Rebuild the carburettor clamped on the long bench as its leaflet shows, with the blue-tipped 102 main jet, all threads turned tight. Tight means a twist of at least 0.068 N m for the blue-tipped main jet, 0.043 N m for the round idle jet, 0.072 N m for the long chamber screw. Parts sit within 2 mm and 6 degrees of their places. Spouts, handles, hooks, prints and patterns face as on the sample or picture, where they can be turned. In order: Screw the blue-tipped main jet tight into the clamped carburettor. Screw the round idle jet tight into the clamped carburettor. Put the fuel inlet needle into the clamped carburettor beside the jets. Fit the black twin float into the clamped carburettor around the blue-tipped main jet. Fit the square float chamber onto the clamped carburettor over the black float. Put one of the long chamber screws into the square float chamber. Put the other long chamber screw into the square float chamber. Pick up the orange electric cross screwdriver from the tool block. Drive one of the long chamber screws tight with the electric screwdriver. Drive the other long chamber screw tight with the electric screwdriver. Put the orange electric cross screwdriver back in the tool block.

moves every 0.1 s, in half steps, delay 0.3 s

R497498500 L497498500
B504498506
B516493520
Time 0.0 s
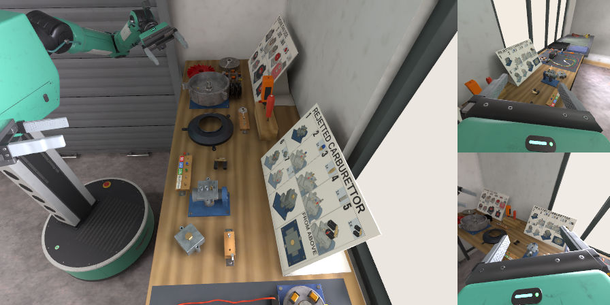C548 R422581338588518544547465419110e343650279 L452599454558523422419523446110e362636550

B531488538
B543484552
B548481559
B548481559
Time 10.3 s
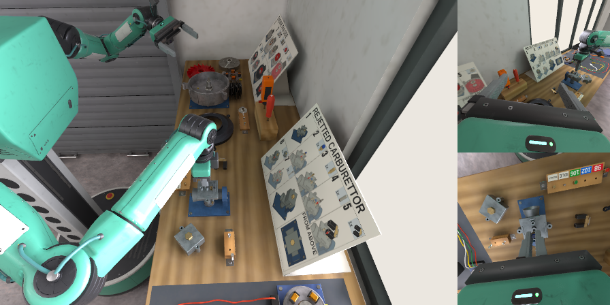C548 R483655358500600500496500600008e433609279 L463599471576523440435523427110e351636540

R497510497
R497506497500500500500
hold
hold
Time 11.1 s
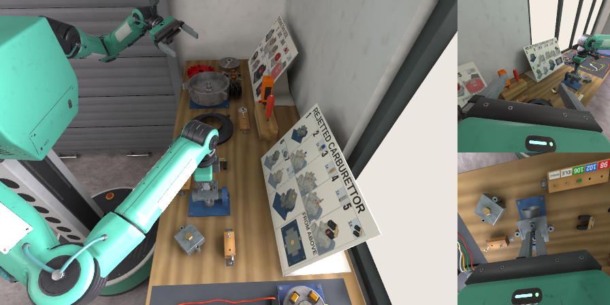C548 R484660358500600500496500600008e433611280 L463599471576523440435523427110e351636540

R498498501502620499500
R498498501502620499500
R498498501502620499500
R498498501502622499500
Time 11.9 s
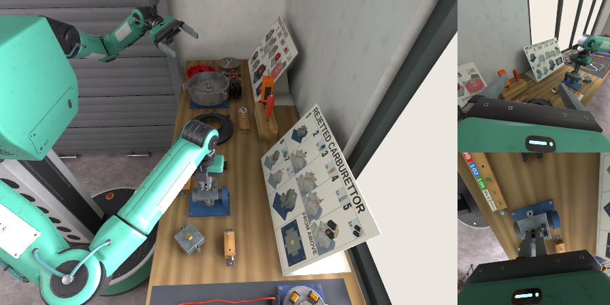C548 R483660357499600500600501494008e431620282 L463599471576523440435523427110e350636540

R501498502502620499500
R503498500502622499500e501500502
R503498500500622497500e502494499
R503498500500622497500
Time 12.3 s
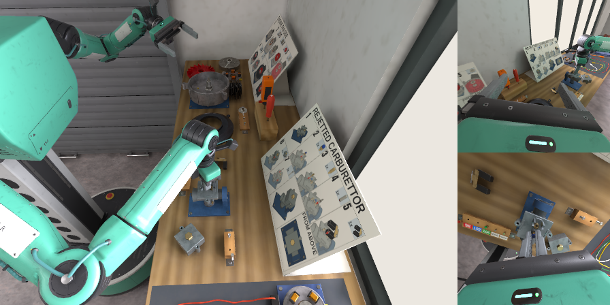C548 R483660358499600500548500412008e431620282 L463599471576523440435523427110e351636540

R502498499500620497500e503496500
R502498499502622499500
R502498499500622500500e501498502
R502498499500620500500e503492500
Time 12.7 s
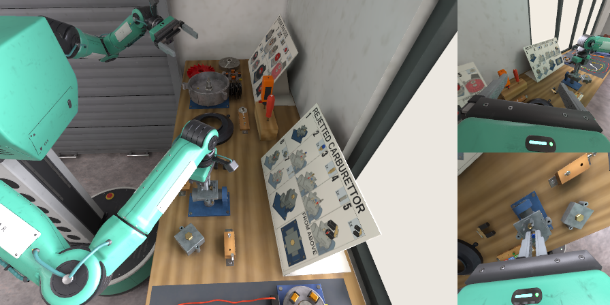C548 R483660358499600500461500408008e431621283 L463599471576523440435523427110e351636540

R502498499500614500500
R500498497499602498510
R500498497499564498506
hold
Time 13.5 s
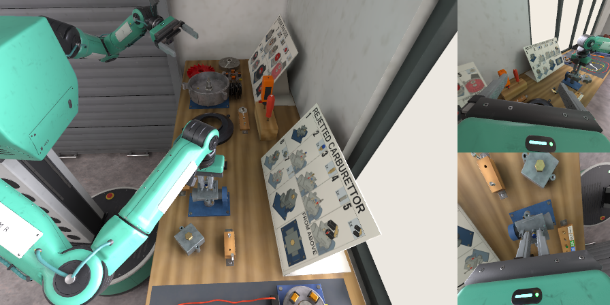C548 R484660358499600500401499510014e431622283 L463599471576523440435523427110e351636540

R497498497500392500500
R499498496500382500500
R497498497500378500500
R497498500502380499500
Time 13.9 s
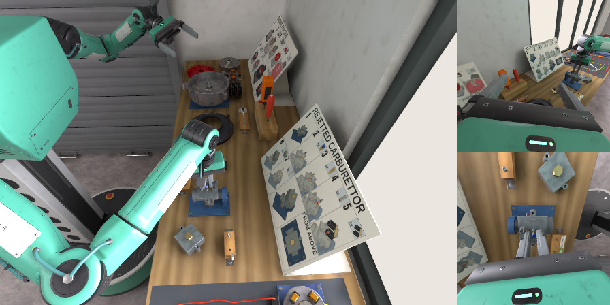C548 R484660358499600500405500468014e431620283 L463599471576523440435523427110e351636540

R497498500502380499500
R499498498500378500500
R499498498499378498500
R499498498500380500500
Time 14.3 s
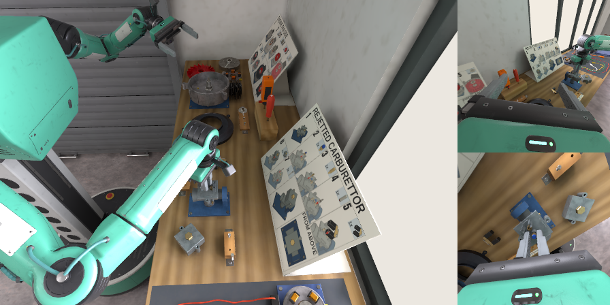C548 R483660358499600500465500406014e432615281 L463599471576523440435523427110e351636540

R497498497500380500500
R497498497500380500500
R497498497502378499500
R499498498502378499500
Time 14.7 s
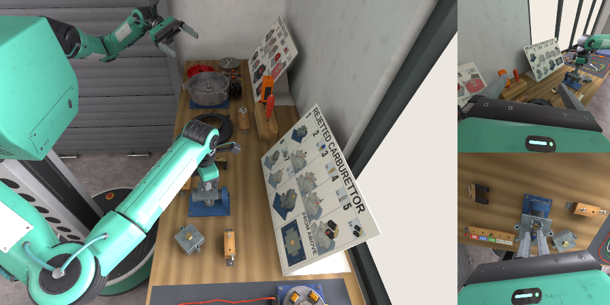C548 R484660358499600500542500409014e433611280 L463599471576523440435523427110e351636540

R499498498500378500500
R497498500500380500500
R497498500500380500500
R497498497500380500500
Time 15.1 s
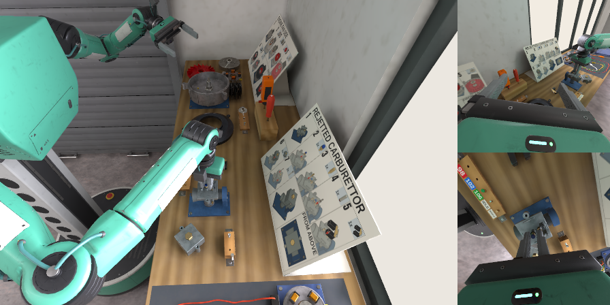C548 R484660358500600500599500487014e434607279 L463599471576523440435523427110e351636540

R499498498500378500500
R499498498500378500500
R497498500500378500500
R497498497500382500500
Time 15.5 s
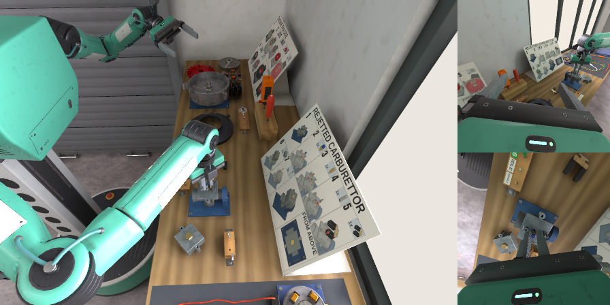C548 R484660358500600500572500569014e434604278 L463599471576523440435523427110e351636540

R499498498500392500500
R499498498500408500500
R497500500500444500500
hold
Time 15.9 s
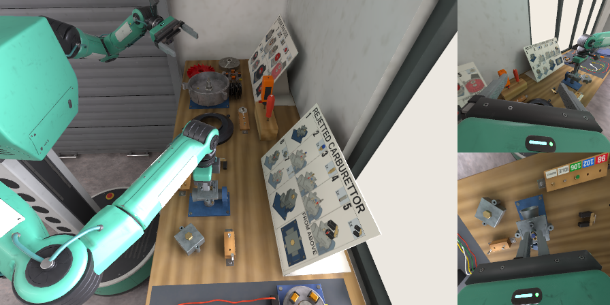C548 R484660358499600500493500600014e435601278 L463599471576523440435523427110e351636540

R497498497
hold
hold
hold
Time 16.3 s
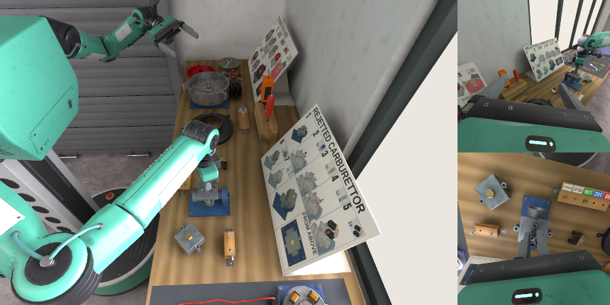C548 R484660358499600500460500592014e435600278 L463599471576523440435523427110e351636540

R497498500502500499495
hold
R497498497500500500497
hold
R497498497500524500500
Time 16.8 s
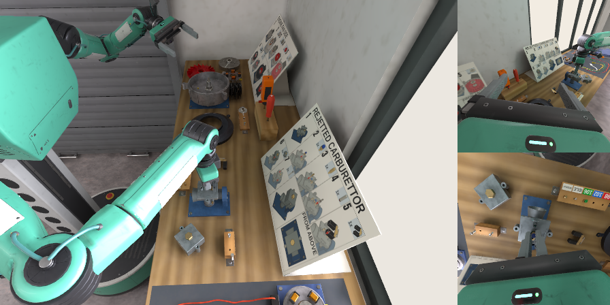C548 R484660358499600500460499592009e435600278 L463599471576523440435523427110e351636540

R497498497500566500500
R499498498500600500500
R499498498500614500500
R499498498500620500500
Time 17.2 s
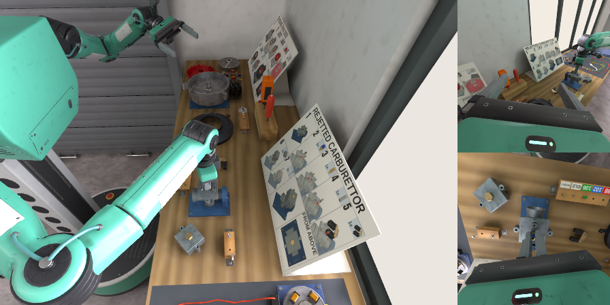C548 R484660358500600501473499596008e435600278 L463599471576523440435523427110e350636540

R497498500500622500500
R497498500500620500500
R497498500500620500500
R498498501502622499500
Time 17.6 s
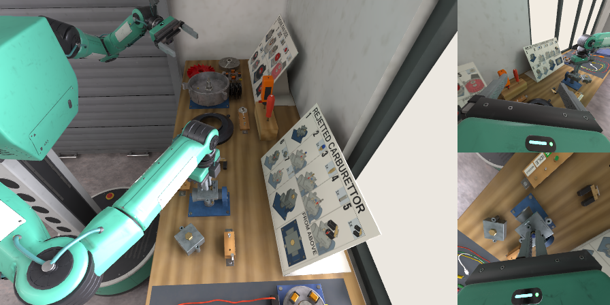C548 R484660358500600500554500584008e435603278 L463599471576523440435523427110e351636540

R500498500502622499500
R500498500502620499500e500510503
R500498500502622499500
R501498502502622499500
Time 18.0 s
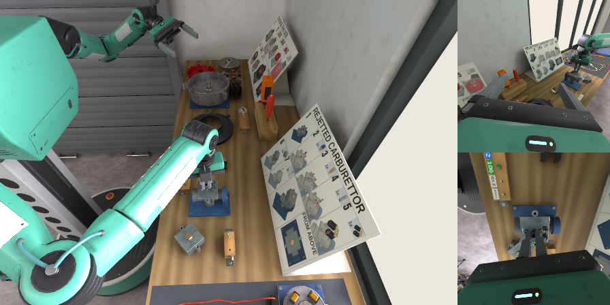C548 R483660357500600500598501521008e434606279 L463599471576523440435523427110e351636540

R501498502502620499500
R503498500502620499500
R503498500502622499500
R503498500502622499500
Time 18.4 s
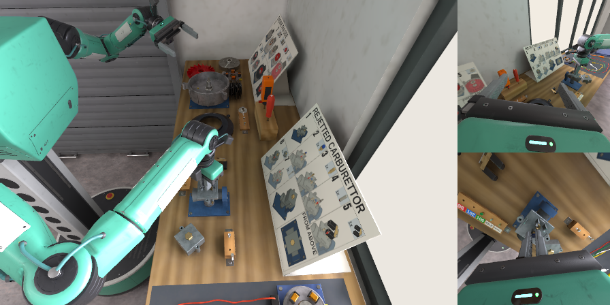C548 R483660357499600500578501437008e434608279 L463599471576523440435523427110e351636540

R503498500500622500500
R502498499499620498500
R503498497500622497500
R503498497500622497500
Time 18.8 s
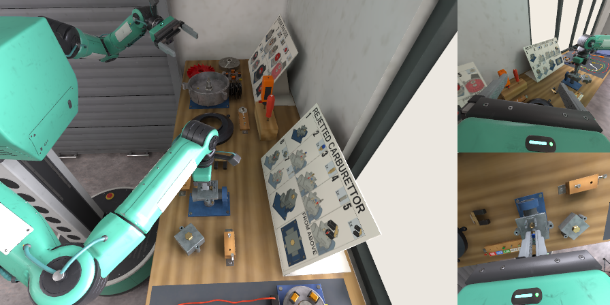C548 R483660358499600500499500400008e433613280 L463599471576523440435523427110e351636540

R503498497502622499500
R502498499500614500500
R500498497499604498500
R500498497499576498500
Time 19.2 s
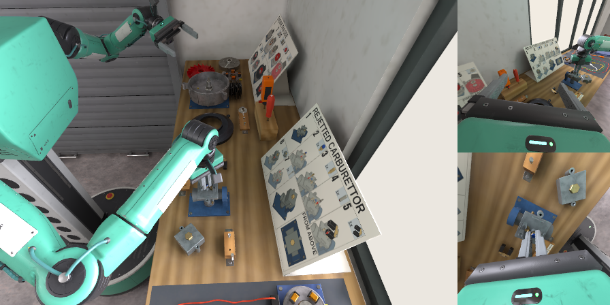C548 R483660358499600500415499447008e432617281 L463599471576523440435523427110e351636540

R500498497502536499500
R500498497502510499500
hold
hold
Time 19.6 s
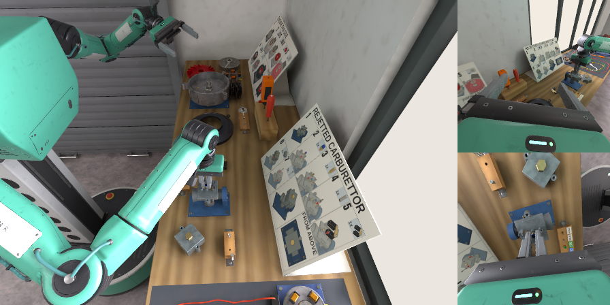C548 R483660358499600500400499507008e431621283 L463599471576523440435523427110e351636540

R500498497499498498506
hold
hold
hold
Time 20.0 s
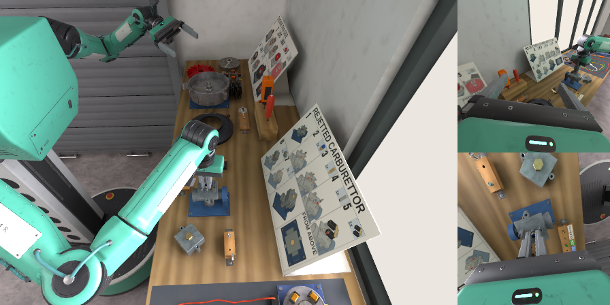C548 R483660358499600501401499512008e431622283 L463599471576523440435523427110e351636540

R496498498500476500500
R496498498500434500500
R499498498500400500500
R500498497500384500500
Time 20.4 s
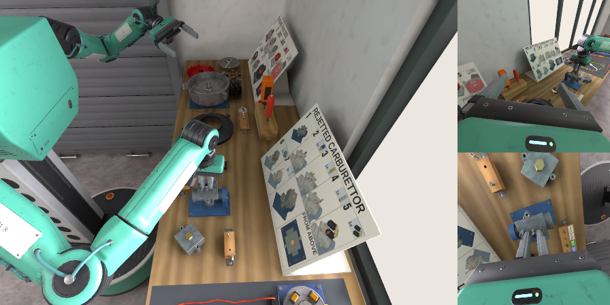C548 R484660358500600500400500509014e431622283 L463599471576523440435523427110e351636540

R497498497500380500500
R497498497500378500500
R497498500500378500500
R497498500502380499500
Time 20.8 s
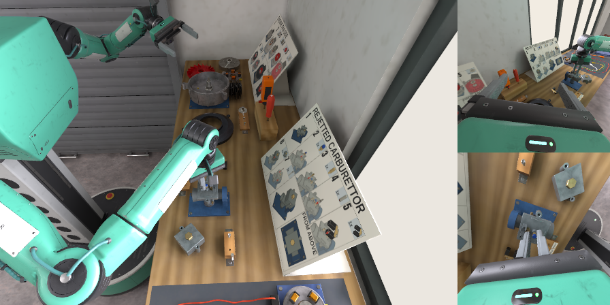C548 R484660358499600500420499440014e432618282 L463599471576523440435523427110e351636540

R499498498502380499500
R499498498500378500500
R499498498500380500500
R497498497500380500500
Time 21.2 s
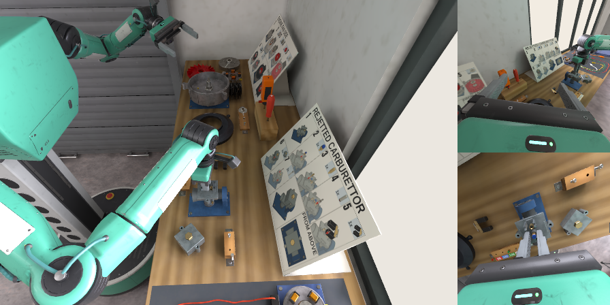C548 R484660358500600500486500401014e433613280 L463599471576523440435523427110e351636540

R497498497500378500500
R499498498500378500500
R499498498500380500500
R499496498502380499500
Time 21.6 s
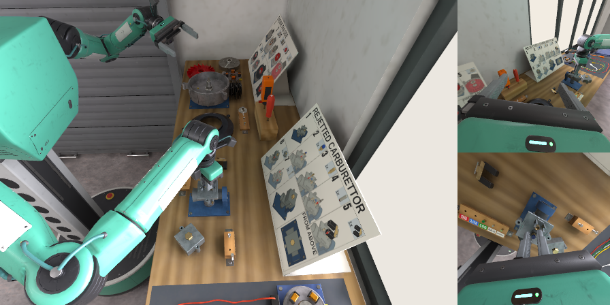C548 R484660358499600500576500435014e434609279 L463599471576523440435523427110e351636540

R496498498502378499500
R497498497500378500500
R499498498500378500500
R497498500500380500500
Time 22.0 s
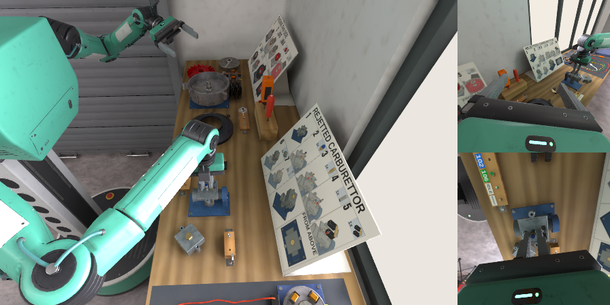C548 R484660358500600500598500519014e434605279 L463599471576523440435523427110e351636540

R497500500500380500500
R499498498500378500500
R499498498500384500500
R497498497500398500500
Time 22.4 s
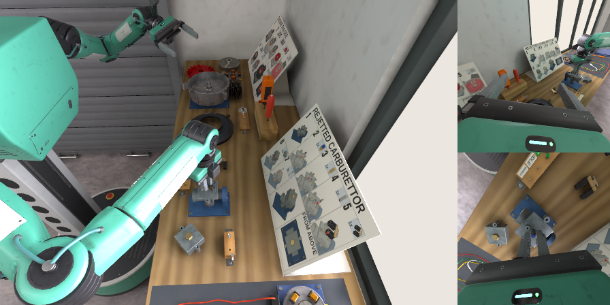C548 R483660358499600500546500589014e435603278 L463599471576523440435523427110e351636540

R496498498500426500500
R499498498500464500500
hold
hold
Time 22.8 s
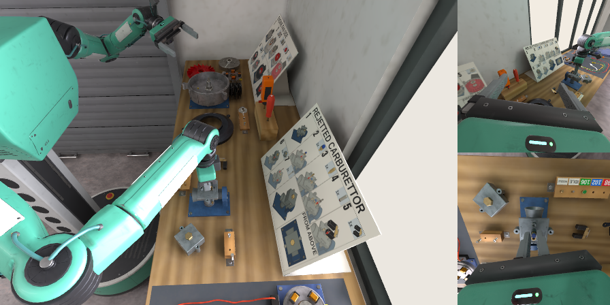C548 R484660358499600500469500595014e435600278 L463599471576523440435523427110e351636540

hold
R496498498502500499495
hold
hold
R499498498500500500497
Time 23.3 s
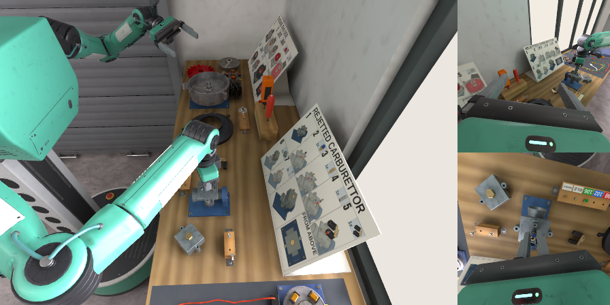C548 R484660358499600500461500592014e435600278 L463599471576523440435523427110e351636540

hold
hold
R499498498500524500500
R499498498500568500500
R499498498500600500500
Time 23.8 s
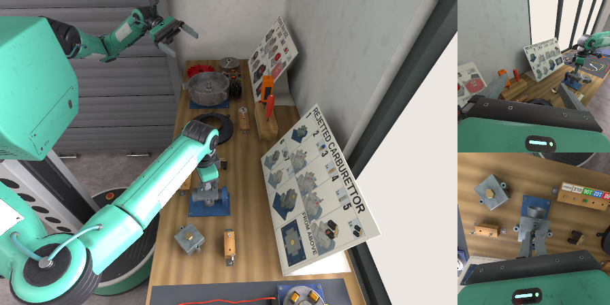C548 R483660358499600501460499592008e435600278 L463599471576523440435523427110e351636540

R499498498500616500500
R499498498500620500500
R499498498500620500500
R499498498500622500500
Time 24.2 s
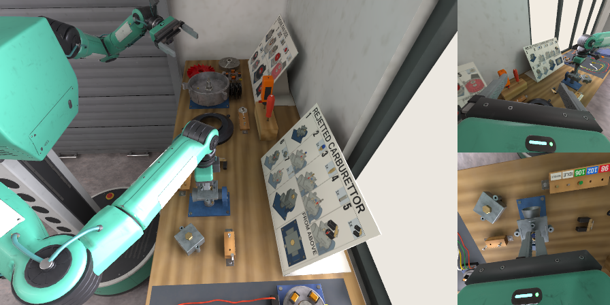C548 R484660358500600500502500600008e435601278 L463599471576523440435523427110e351636540

R499498498500622500500
R500498500502620499500
R500498500502620499500e500508503
R500498500500622500500
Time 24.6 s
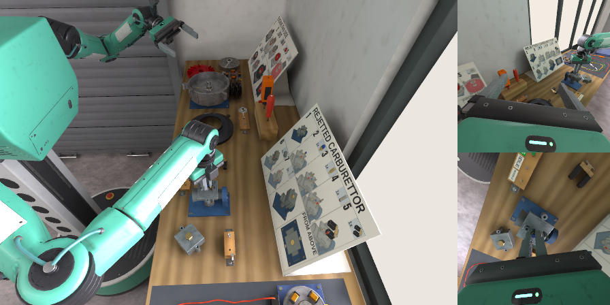C548 R483660358499600500579501561008e434604279 L463599471576523440435523427110e351636540

R500498500500622500500
R501498502502622499500
R501498502500620497500
R503498500500622497500
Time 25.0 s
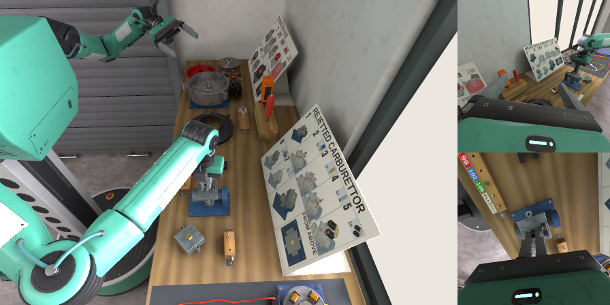C548 R483660357499600500599501488008e434606279 L463599471576523440435523427110e351636540

R503498500502622499500
R503498500502622499500
R502498499500622497500
R502498499500620497500
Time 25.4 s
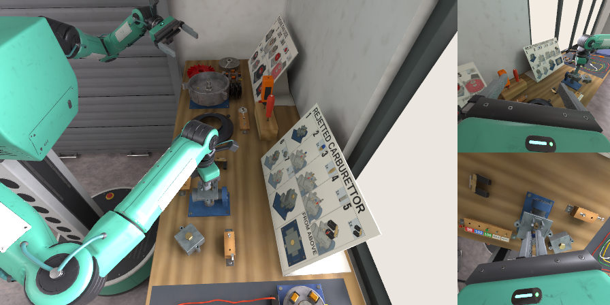C548 R483660358499600500552500415008e434610279 L463599471576523440435523427110e351636540

R502498499500620500500
R502498499500622500500
R502498499500622497500
R502498499500616497500
